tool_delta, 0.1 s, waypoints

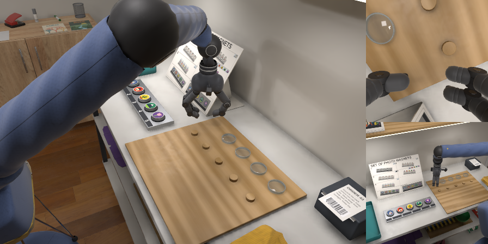R 85 599 899, 0 100 1, -100 0 7, 46, tips 0 -35 158, 15 34 160, -15 34 160. Base. Camera 672, 0 57 82, 100 0 0

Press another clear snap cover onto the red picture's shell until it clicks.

R517477501500501497499t500501499i500499500m500500500 B500501500
